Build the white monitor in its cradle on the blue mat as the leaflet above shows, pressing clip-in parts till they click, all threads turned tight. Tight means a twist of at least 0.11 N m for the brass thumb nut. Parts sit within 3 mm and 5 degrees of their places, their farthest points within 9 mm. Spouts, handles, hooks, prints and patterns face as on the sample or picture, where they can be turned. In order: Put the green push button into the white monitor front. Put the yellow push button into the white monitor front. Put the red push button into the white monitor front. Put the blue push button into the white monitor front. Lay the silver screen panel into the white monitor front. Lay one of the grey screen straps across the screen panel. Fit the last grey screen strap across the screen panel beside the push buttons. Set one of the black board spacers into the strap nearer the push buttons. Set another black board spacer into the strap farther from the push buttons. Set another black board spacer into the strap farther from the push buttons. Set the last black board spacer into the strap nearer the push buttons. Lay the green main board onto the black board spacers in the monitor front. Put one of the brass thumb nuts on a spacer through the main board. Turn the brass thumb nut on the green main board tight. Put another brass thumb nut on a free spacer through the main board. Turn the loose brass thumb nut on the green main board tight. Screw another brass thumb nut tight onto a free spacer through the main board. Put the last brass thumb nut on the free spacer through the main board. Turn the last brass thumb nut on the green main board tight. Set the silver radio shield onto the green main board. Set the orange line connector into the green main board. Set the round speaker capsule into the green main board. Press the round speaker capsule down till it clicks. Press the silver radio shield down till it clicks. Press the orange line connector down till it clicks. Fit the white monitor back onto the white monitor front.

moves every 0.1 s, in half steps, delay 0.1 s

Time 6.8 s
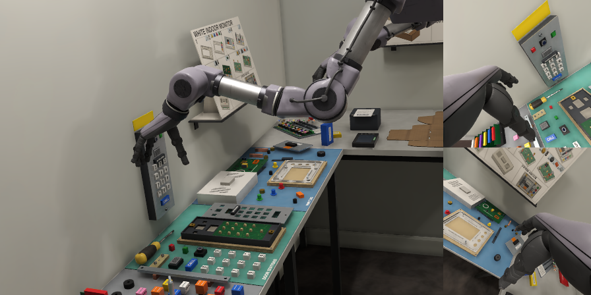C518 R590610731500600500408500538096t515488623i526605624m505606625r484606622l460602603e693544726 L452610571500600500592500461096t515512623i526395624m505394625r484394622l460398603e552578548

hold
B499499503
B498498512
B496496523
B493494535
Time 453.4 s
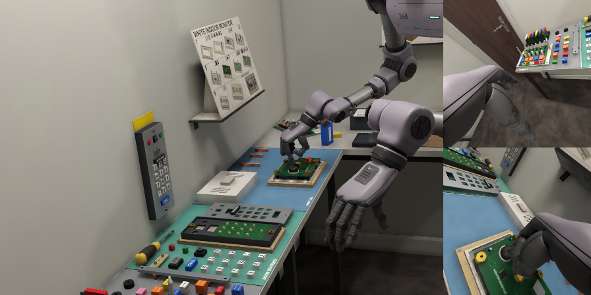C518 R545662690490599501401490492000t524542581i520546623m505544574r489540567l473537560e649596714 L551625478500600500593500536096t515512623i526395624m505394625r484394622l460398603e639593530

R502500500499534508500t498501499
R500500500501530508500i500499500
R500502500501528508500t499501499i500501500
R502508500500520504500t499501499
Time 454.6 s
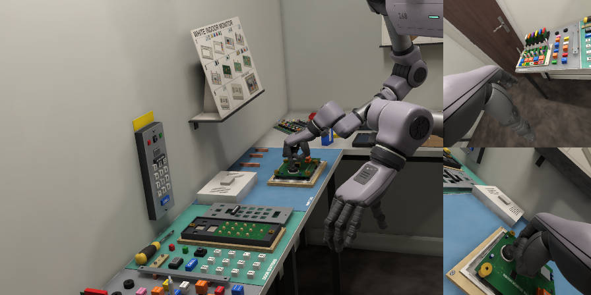C518 R545666690481598504404480522000t521544581i520545624m505544574r489540567l473537560e652598703 L551625478500600500593500536096t515512623i526395624m505394625r484394622l460398603e639592531

Ri500501501
Ri500501500
Ri500503501
Ri500501501
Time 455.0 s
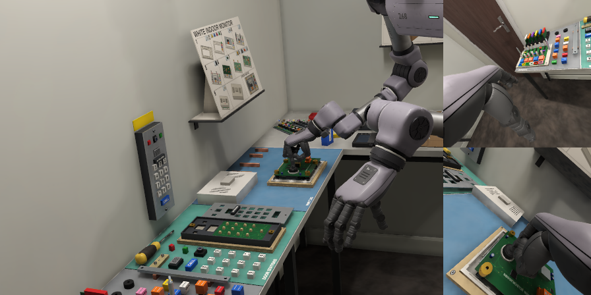C518 R545666690481598503404480522000t521543581i520545623m505544574r489540567l473537560e652599703 L551625478500600500593500536096t515512623i526395624m505394625r484394622l460398603e639593531

R510522499i500504502
R508512499i500503501
R502500500i500504501
R498486500i500504501
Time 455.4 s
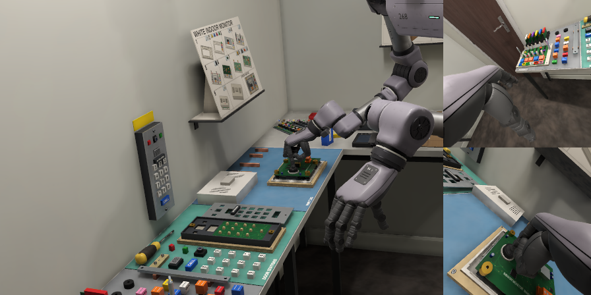C518 R545666690482598503404482522000t521544581i520547624m505544574r489540567l473537560e652599704 L551625478500600500593500536096t515512623i526395624m505394625r484394622l460398603e639593530

R496476500
R498474502i500502501
R500484500
Ri500501500
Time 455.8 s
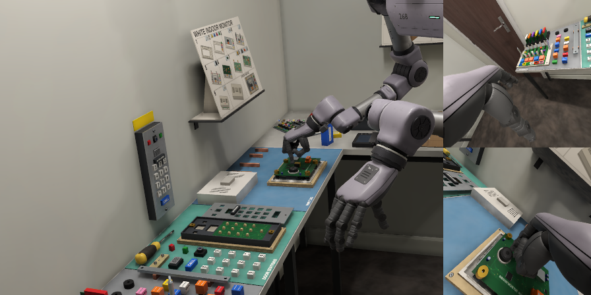C518 R545661690483598504404482522000t521544581i520547625m505544574r489540567l473537560e653598705 L551625478500600500593500536096t515512623i526395624m505394625r484394622l460398603e639593530

hold
hold
R504502518
R509502539
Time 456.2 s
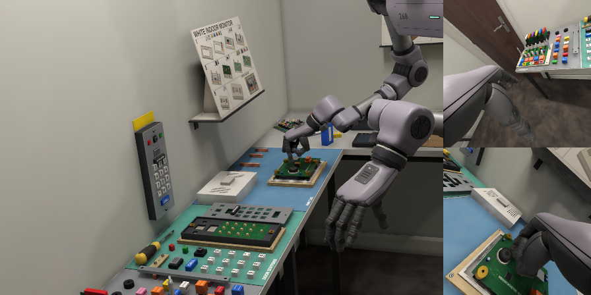C518 R545661691483598504404482522000t521544581i520547624m505544574r489540567l473537560e653598706 L551625477500600500593500536096t515512623i526395624m505394625r484394622l460398603e639593530

R514504567
R516504583
R519506590
R519506588
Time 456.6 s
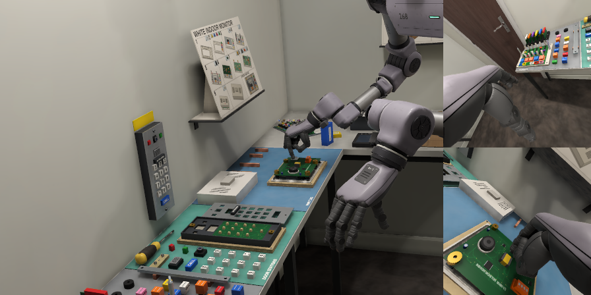C518 R548662708483598504404483522000t521544581i520547624m505544574r489540567l473537560e651588725 L551625478500600500593500536096t515512623i526395624m505394625r484394622l460398603e639593530

R514514563
R508520533
R506524513
R504522503
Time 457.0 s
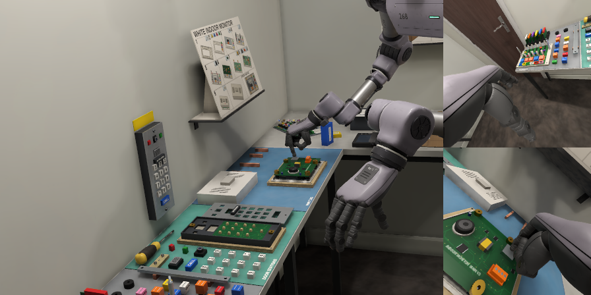C518 R550666717483598504404483522000t521544581i520547624m505544574r489540567l473537560e649583733 L551625478500600500593500536096t515512623i526395624m505394625r484394622l460398603e639593530

R504520500
R506522497i500503502
R512530497i500504502
R516534496i500502501
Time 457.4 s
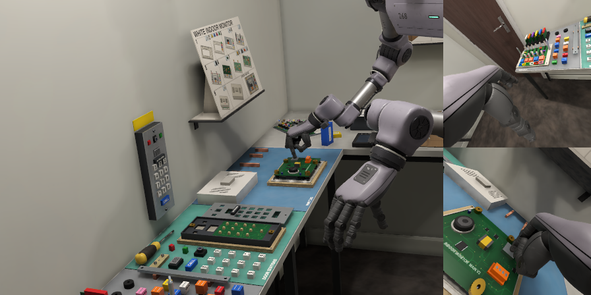C518 R550667717482598503404481522000t521544581i520545624m505544574r489540567l473537560e649584732 L551625478500600500593500536096t515512623i526395624m505394625r484394622l460398603e639592531

hold
R514534496502502496500i500503501
hold
hold
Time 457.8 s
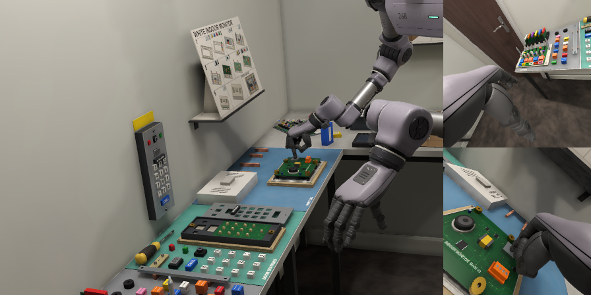C518 R550667717481598503404481522000t521544581i520545624m505544574r489540567l473537560e650584732 L551625478500600500593500536096t515512623i526395624m505394625r484394622l460398603e639593531

R508522497
R504512498i500504501
R500498498
R498486498i500504501
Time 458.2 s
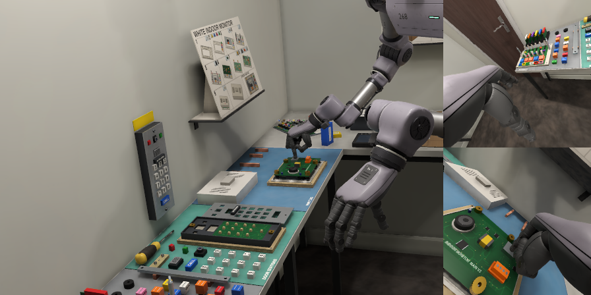C518 R551667717483598504404482522000t521544581i520546624m505544574r489540567l473537560e649584732 L551625478500600500593500536096t515512623i526395624m505394625r484394622l460398603e639593530

R496476500i500502501
R498474502i500501500
R500484500i500502501
Ri500501500
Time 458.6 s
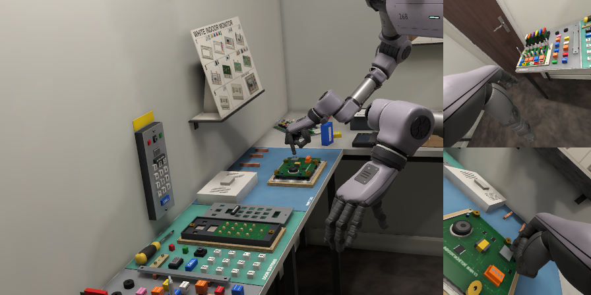C518 R550662717483598504404483522000t521544581i520547624m505544574r489540567l473537560e649581735 L551625478500600500593500536096t515512623i526395624m505394625r484394622l460398603e639593530

hold
R500500500i500499500
R504500500i500498500
R515500494i500499500
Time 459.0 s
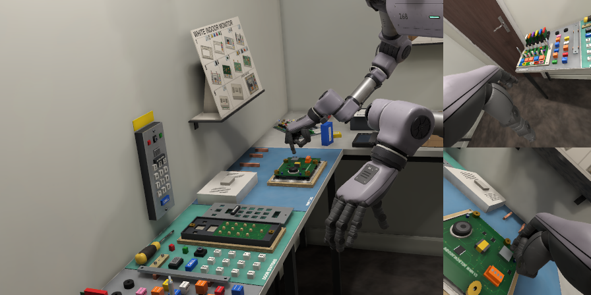C518 R550662717483598504404483522000t521544581i520547625m505544574r489540567l473537560e649581735 L551625478500600500593500536096t515512623i526395624m505394625r484394622l460398603e639593530

R529498488
R544498483
R552500480
R540510483
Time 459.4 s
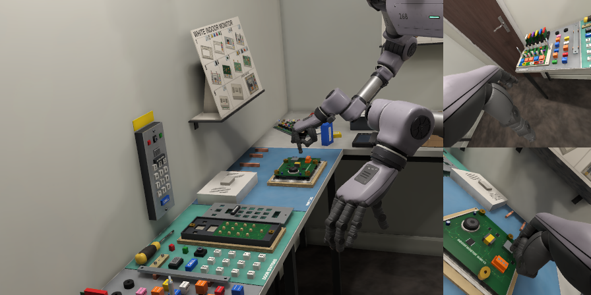C518 R559662714483598504404483522000t521544581i520547624m505544574r489540567l473537560e656579733 L551625478500600500593500536096t515512623i526395624m505394625r484394622l460398603e639593530

R521522491
R510524497
R506520499
R504518500
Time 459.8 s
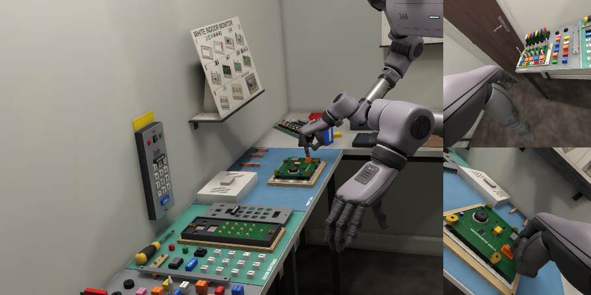C518 R562665713483598504404482522000t521544581i520546624m505544574r489540566l473537560e658580730 L551625478500600500593500536096t515512623i526395624m505394625r484394622l460398603e639593530

R508524499i500501500
R512530499
R514532498i500502501
R514532498i500501500
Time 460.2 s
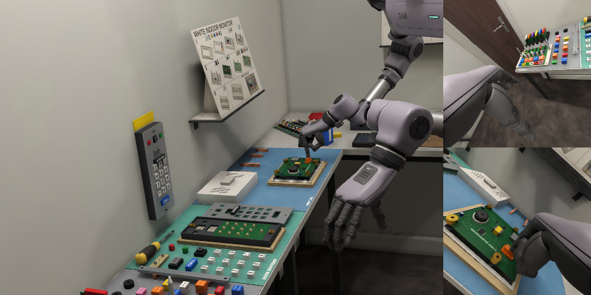C518 R562666713481598504404481522000t521543581i520545624m505544574r489540566l473537560e659581729 L551625478500600500593500536096t515512623i526395624m505394625r484394622l460398603e639592531

hold
Ri500501501
hold
hold
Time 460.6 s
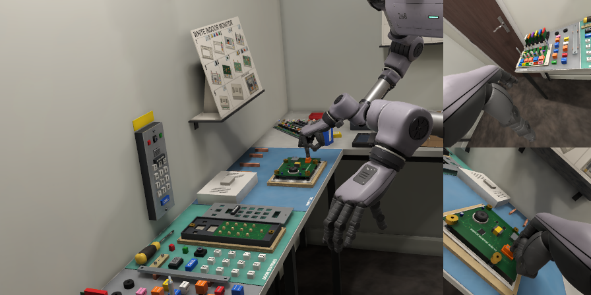C518 R562665713481598503404481522000t521544581i520546624m505544574r489540566l473537560e659580730 L551625478500600500593500536096t515512623i526395624m505394625r484394622l460398603e639593531

R508524499i500502501
R506512499
R502500500
R498486500
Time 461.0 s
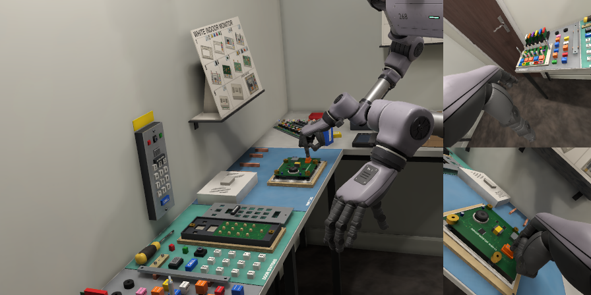C518 R562665713483598504404482522000t521544581i520548625m505544574r489540566l473537560e659580730 L551625478500600500593500536096t515512623i526395624m505394625r484394622l460398603e639593530

R496474500
R498472502i500499500
hold
hold
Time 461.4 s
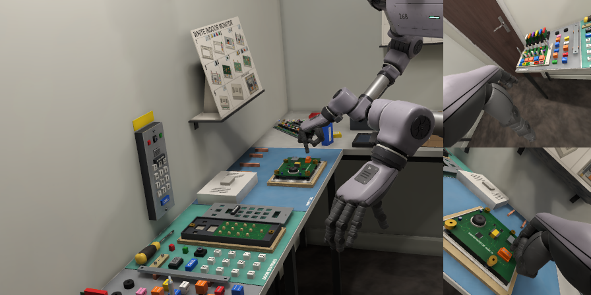C518 R562661713483598504404483522000t521544581i520547624m505544574r489540567l473537560e659578733 L551625478500600500593500536096t515512623i526395624m505394625r484394622l460398603e639593530

hold
Rt500501502i500504501m500500501
Rt499498517i502518504m500501511
Rt497481538i503537505m500512533
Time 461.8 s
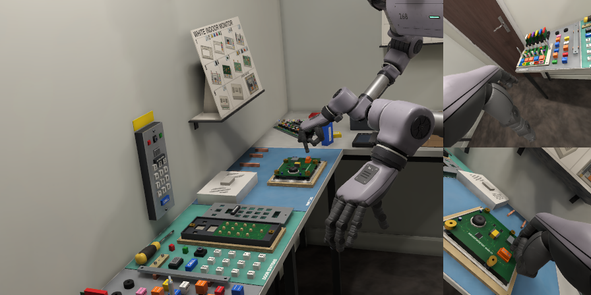C518 R562661713483598504404483522000t521544586i521552626m505543577r489540566l473537560e659578733 L551625478500600500593500536096t515512623i526395624m505394625r484394622l460398603e639593530

Rt495458540i504546501m500541547
Rt496448523i504539496m500554537
Rt498463506i502524495m500548516
Rt499482499m500527502
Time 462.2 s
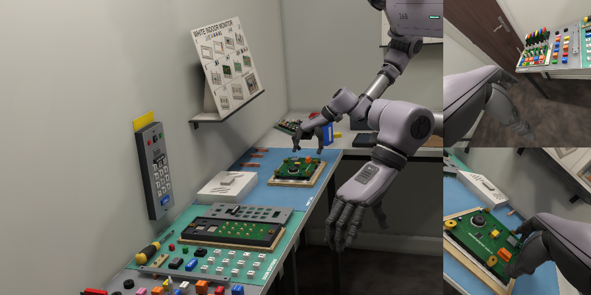C518 R562661713483598504404483522089t516495624i526602625m505595626r489540567l473537560e659578733 L551625478500600500593500536096t515512623i526395624m505394625r484394622l460398603e639593530

Rt499493499
hold
R492500497t500506501i500497501m500495500
R479500490500502498500t500510501i499493501m500491500
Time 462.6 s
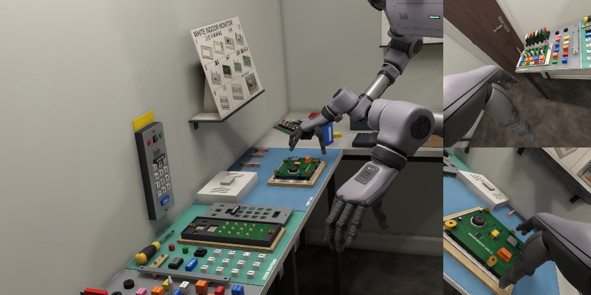C518 R561661713483598504404483522096t515490623i526605624m505605626r489540566l473537560e658578732 L551625478500600500593500536096t515512623i526395624m505394625r484394622l460398603e639593530

R459498481500504498500t500513501i499490501m500489500
R440498471500504496500t500511500i499490500m500489500
R425498465497504494500t500511500i499491500m500489500
R413496460497504494500t500511500i499490500m500489500
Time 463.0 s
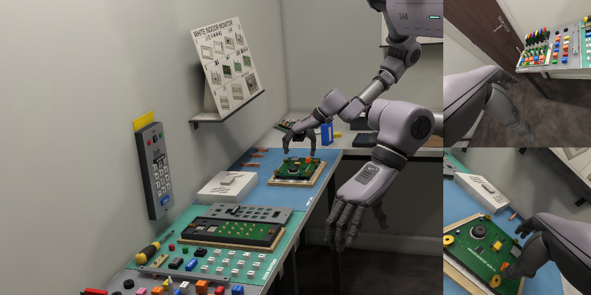C518 R550661707486599503404486525071t515505624i525592626m505590626r489540567l473537560e652588725 L551625478500600500593500536096t515512623i526395624m505394625r484394622l460398603e639593531

R408496457499506494500t500507500i499490500m500489500
R406496455499506494500t500505500i499489500m500494500
R408496457499506494500t500503500i500496500m500495500
R408496459500506496500t500503500i500496500m500496500
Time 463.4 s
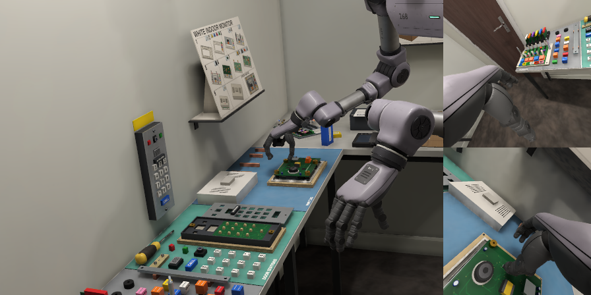C518 R530660698491600503405490529052t515513624i523580626m505580626r489540567l473537560e636601711 L551625478500600500593500536096t515512623i526395624m505394625r484394622l460398603e639593531

R406496457498506496500t500503500i500497500
R408496457497506494500t500502500i500498500
R408496459499506494500t500509499i500495499m500495499r500500498l500500498
R408496459499506494500t500501500i500499500m500500499r500500499l500500499
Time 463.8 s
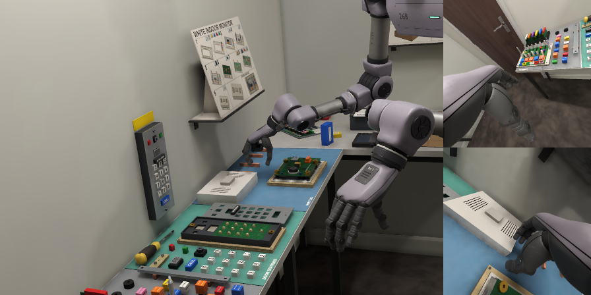C518 R510659688495600502406494534044t515517624i523577625m505576625r489540566l473537559e616606696 L551625478500600500593500536096t515512623i526395624m505394625r484394622l460398603e639593531

R410496458497506494500m500501500l500500501
R410494458498506496500r500500501l500500501
R419500461500504496500t500499500
R436510469500504496500
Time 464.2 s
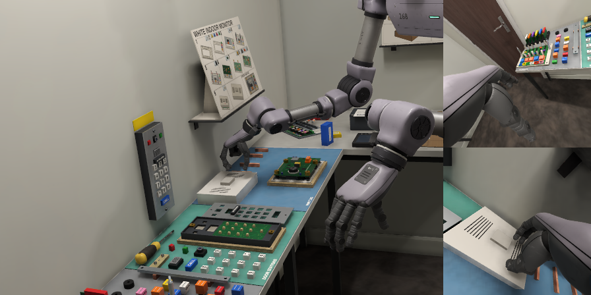C518 R492659679499600501407499537045t515517624i523577626m505577625r489540566l473537560e596604683 L551625478500600500593500536096t515512623i526395624m505394625r484394622l460398603e639593531

R457518481
R483524492500502500500
R498524498
hold
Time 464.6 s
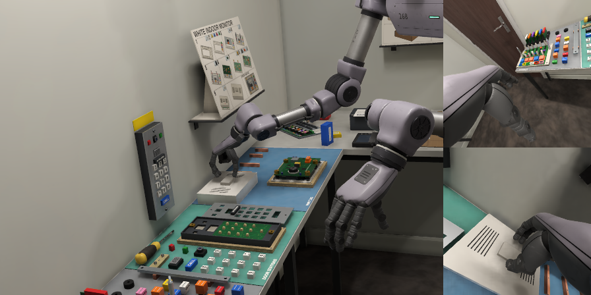C518 R486663677500600500408500539045t515517624i523577626m505577625r489540566l473537560e589602679 L551625478500600500593500536096t515512623i526395624m505394625r484394622l460398603e639593531

R498502502
hold
hold
hold
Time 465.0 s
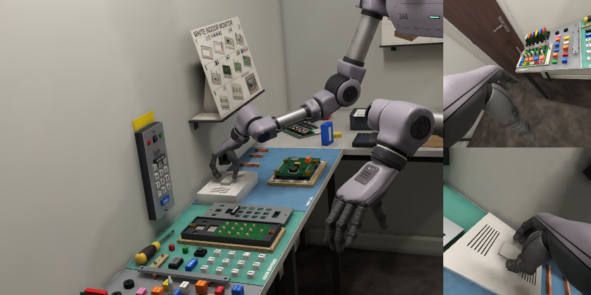C518 R486664677500600500408500539045t515517624i523577626m505577625r489540566l473537560e589602679 L551625478500600500593500536096t515512623i526395624m505394625r484394622l460398603e639593530

R500510500
R502518500
R502520498
R500516498
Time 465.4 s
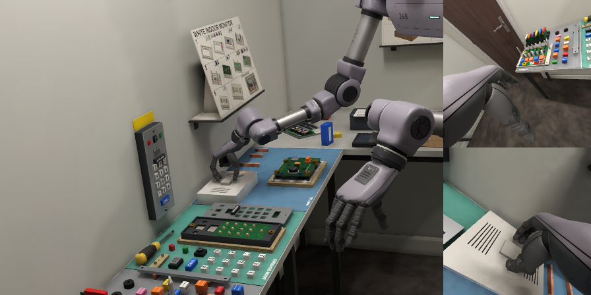C518 R486667677500600500408500539045t515517624i523577626m505577625r489540566l473537560e588602678 L551625478500600500593500536096t515512623i526395624m505394625r484394622l460398603e639593530

R500510500
hold
R502504500
Ri500501500
Rt500502500i500498500m500498500
Rt500505500i500495500m500495500
hold
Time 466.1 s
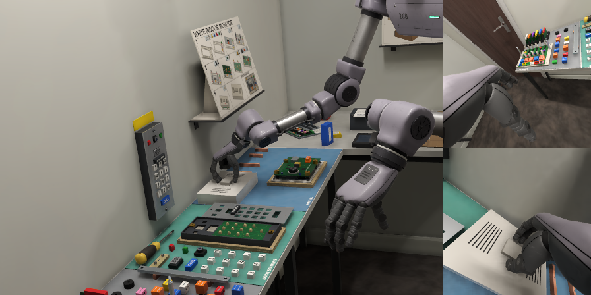C518 R486667677500600500408500539042t515518624i523575626m505575625r489540566l473537560e588602678 L551625478500600500593500536096t515512623i526395624m505394625r484394622l460398603e639593530

Rt500505500i499495500m500495500
Rt500505500i499494500m500495500
Rm500495500
Rt500500499i499493500m500495500
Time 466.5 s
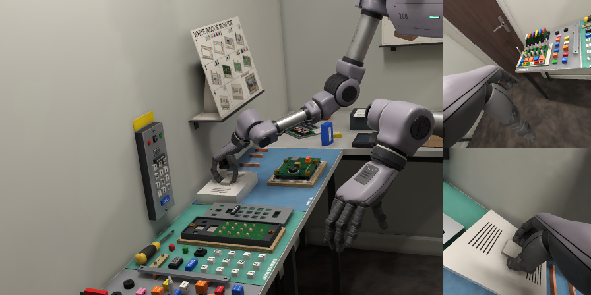C518 R486667677500600500408499539033t515521625i523570626m505568625r489540566l473537560e588602678 L551625478500600500593500536096t515512623i526395624m505394625r484394622l460398603e639593530

Ri499493500m500495500
Ri499493500m500500499
Ri499492499
Rt500501500i499491499m500502500
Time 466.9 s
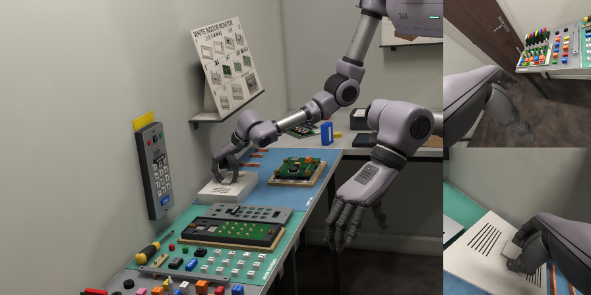C518 R486667677499600500408499539033t514517624i522565626m505567625r489540566l473537560e588602678 L551625478500600500593500536096t515512623i526395624m505394625r484394622l460398603e639593530

Ri499491499
Rt501506500i500496499m500499500
Rt502517498i500494497m500495498r500500498l500500498
Rt503525495i499491496m500492497r500500497
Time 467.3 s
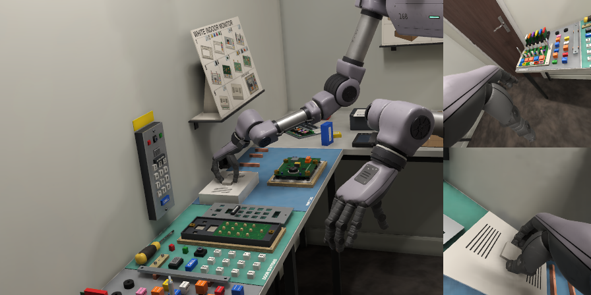C518 R486667677499600500408499539032t514517624i522562626m505566625r489540566l473537559e588602678 L551625478500600500593500536096t515512623i526395624m505394625r484394622l460398603e639593530

Rt502525495i499489496m500492497r500500497l500500497
R502502502t502524495i499485496m500493498r500500497
R502490502r500500497l500500498
R504472502i499485495m500492497r500500497l500500498
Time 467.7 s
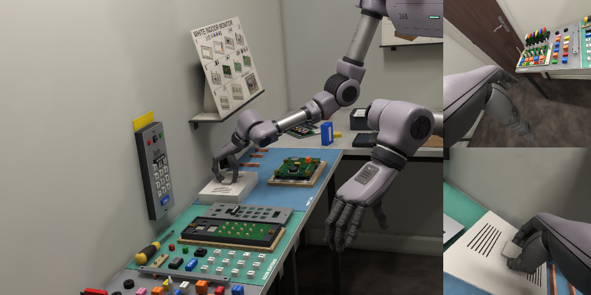C518 R486667677500600500408500539029t514520624i522563626m505564624r489540562l473537556e588602678 L551625478500600500593500536096t515512623i526395624m505394625r484394622l460398603e639593530

R506452503t503522495r500500497l500500498
R515440506
R540450515r500501497l500501498
R568468526
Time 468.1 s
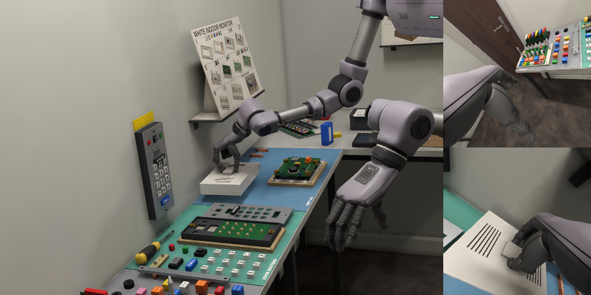C518 R491656678499600500408499539029t514520624i522563626m505564624r489540558l473538554e594604682 L551625478500600500593500536096t515512623i526395624m505394625r484394622l460398603e639593530

R587486534
R595490537t504523494r500501499l500501498
R595492537
R597492537
